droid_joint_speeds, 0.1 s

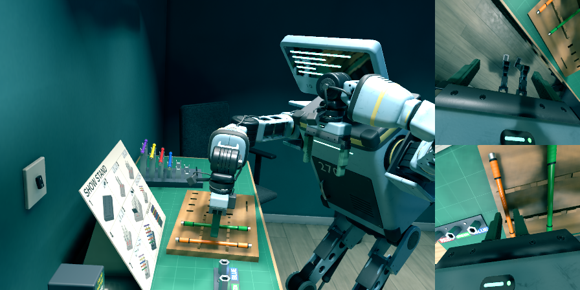R joints 123 -5 -95 47 -89 87 -93, 629 19 75, 5 -4 -100, -58 -82 0, 24. L joints 152 42 -88 114 121 -101 76, 398 169 289, 0 0 -100, 0 -100 0, 110. Torso joints 352. Base. Camera 1175 856 601, -52 -81 -27, -85 52 6

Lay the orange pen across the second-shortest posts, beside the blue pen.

[-0.01, 0.00, -0.01, 0.00, -0.01, -0.01, 0.01, 0.78, 0.00, 0.01, 0.00, 0.00, 0.00, 0.00, -0.01, 0.00, 0.000, 0.000, 0.000, 0.00]
